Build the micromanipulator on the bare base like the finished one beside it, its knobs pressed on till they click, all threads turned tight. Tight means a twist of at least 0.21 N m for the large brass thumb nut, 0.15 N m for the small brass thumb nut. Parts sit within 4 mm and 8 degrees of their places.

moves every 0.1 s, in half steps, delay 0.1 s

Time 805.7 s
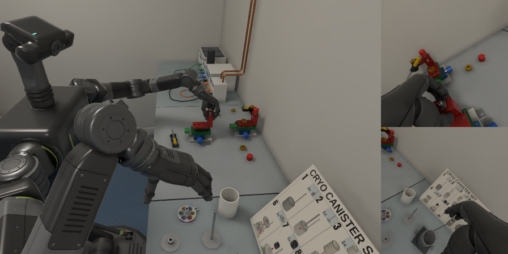C535 R494596334500600500596500527096t515488623i521606624m504606625r487607622l472604602e442600277 L528655501502598482401500490019t514471624i524439625m506438626r490457556l478458551e431630528

L498512498502498500500
L498518500502496502500
L498518502
L498510502500498500500
L498502500
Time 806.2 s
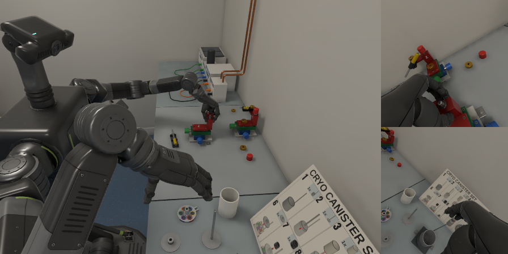C535 R494596334500600500596500527096t515488623i521606624m504606625r487607622l472604602e442600277 L528659501501599483401499488019t514471624i524439625m506438626r490457556l478458551e431632528

hold
hold
L498498500t502486496i499506498m500507497
Lt500499500i500501500m500501500
Lt500501500i500499500m500499500
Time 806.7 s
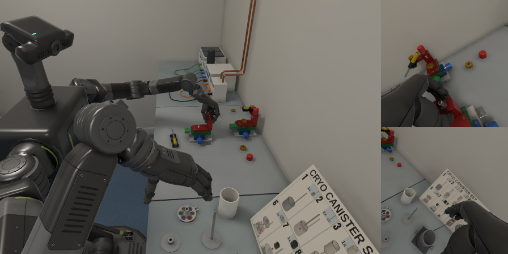C535 R494596334500600500596500527096t515488623i521606624m504606625r487607622l472604602e442600277 L528659501502599483401499488019t514472624i524438625m507438626r490457556l478458551e430632528

Lt500501500i500498500m500498500
Lt500501500i500498500m500498500
Lt500502500i500497500m500497500
Lt500508500i500492500m500492500r500501504l500501503
Lt501506500m500493499
Lt501503500r500502507l501502506
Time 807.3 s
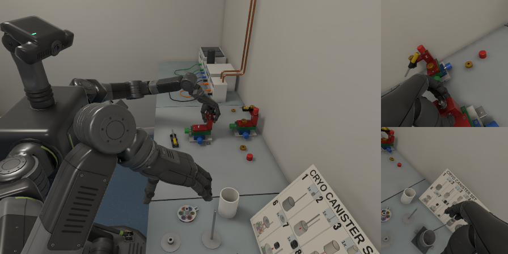C535 R494596334500600500596500527096t515488623i521606624m504606625r487607622l472604602e442600277 L528659501502599483401499487029t514477625i524433626m507432626r490457557l478458551e430632528

Lt501499500l500501503
Lr500499503l500500503
Lr500500502l500500502
Lr500500502
hold
Lr500501501l501500501
hold
Ll500501501
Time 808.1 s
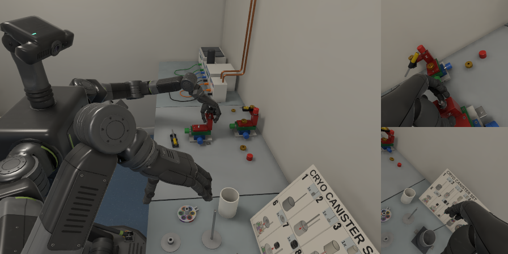C535 R494596334500600500596500527096t515488623i521606624m504606625r487607622l472604602e442600277 L528659501502599483401499487036t515479625i524428626m507428625r490460566l479460559e430632528

L498494500l500501501
L498470504
L501442506502502500500t500502500i500498500m500498500
L516424498510510499500t500503500i500496500m500496500
L537430478516520500500t500503500
L566466455520526500500
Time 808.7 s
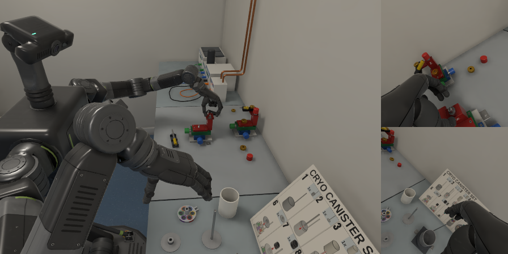C535 R494596334500600500596500527096t515488623i521606624m504606625r487607622l472604602e442600277 L530649501501599487400500492041t515481625i524425626m507425625r490460566l479461560e433629528

L588504438522526501500
L597530429522526499500
L597538429523526497500
L592546432523526495500
L588552436523526495500
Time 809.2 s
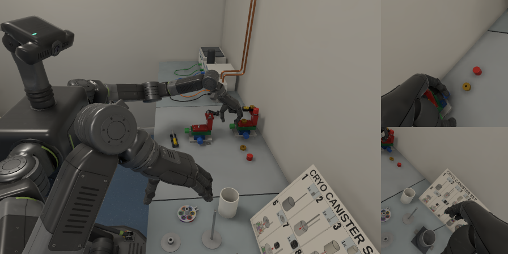C535 R494596334500600500596500527096t515488623i521606624m504606625r487607622l472604602e442600277 L553652486500600506401499515043t515482625i524424626m507424625r490460566l479461560e455626511

L577568443521526492500
L562582455519526492500
L536584472515520492500
L513570489511514493500e502520480
L500542500
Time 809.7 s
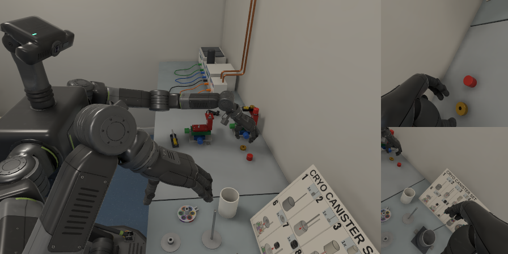C535 R494596334500600500596500527096t515488623i521606624m504606625r487607622l472604602e442600277 L569669475507598521406500535043t515482625i524424626m507424625r490460566l479461560e467627491

L498518504502502498500
hold
hold
hold
hold
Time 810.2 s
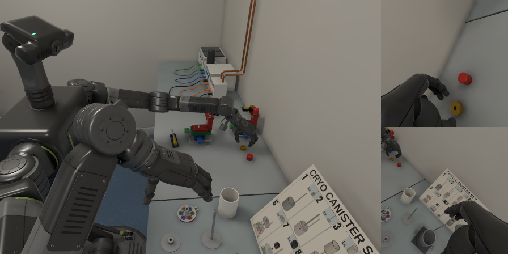C535 R494596334500600500596500527096t515488623i521606624m504606625r487607622l472604602e442600277 L569674475509597523407500537043t515482625i524424626m507424625r490460566l479461560e466629491

hold
L497498506
hold
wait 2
L496514500
L496532500
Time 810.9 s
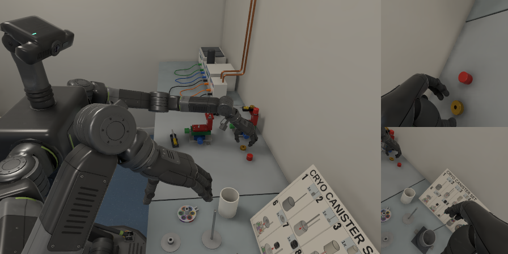C535 R494596334500600500596500527096t515488623i521606624m504606625r487607622l472604602e442600277 L569674476509597522407500537043t515482625i524424626m507424625r490460566l479461560e466629491

L496538500
L498528502
L498514502
hold
hold
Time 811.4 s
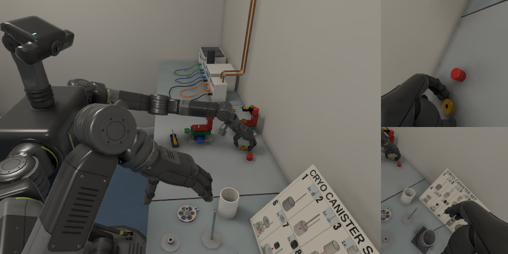C535 R494596334500600500596500527096t515488623i521606624m504606625r487607622l472604602e442600277 L568681476509597522407500536043t515482625i524424626m507424625r490460566l479461560e466632489

Lt500496500i500504500m500503500
Lt500490500i500510500m500509500
Lt500487500i500513500m500512500
Lt500493500i500507500m500511500
Lt500498500i500503500m500503500
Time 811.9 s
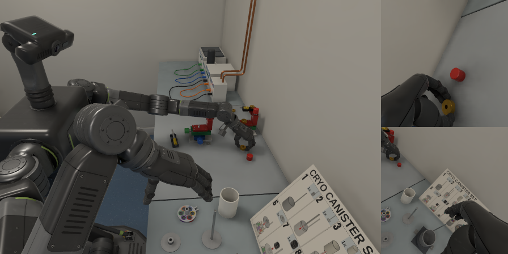C535 R494596334500600500596500527096t515488623i521606624m504606625r487607622l472604602e442600277 L568681476509597522407500537025t515473625i524434626m507433626r490460566l479461560e466632489

Lt501492497i499504498m499502498l500500499
Lt501484495i499508497m499505497r500500497l501500497
Lt502478493i498510497m499509496
Lt502480494r500500497l501499497
Li498511497r500500497l501499497
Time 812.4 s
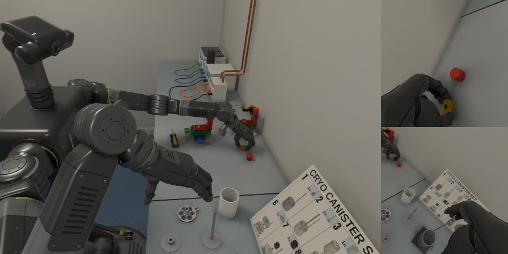C535 R494596334500600500596500527096t515488623i521606624m504606625r487607622l472604602e442600277 L568681476509597522407500537022t515471624i524435626m506434625r490460563l479461557e466632489

Lr500500497
Lr500500497l500500498
hold
Lr500499497l500500498
L498482502500502500500
L498452502500504500500
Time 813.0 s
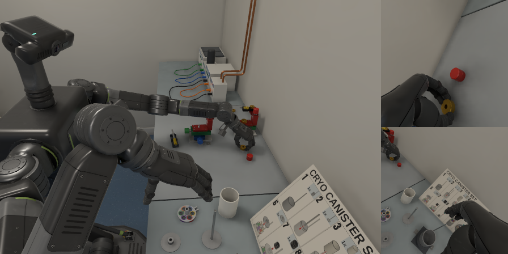C535 R494596334500600500596500527096t515488623i521606624m504606625r487607622l472604602e442600277 L568681476509597522407500537022t515471624i524435626m506434625r491460558l479460553e466632489

L487416507500508500500t502481494r499499499l500499499
L470392513500510500500
L445390524500512500500
L421400535500514500500r500499499l500499499
L402420547498514500500e436488597
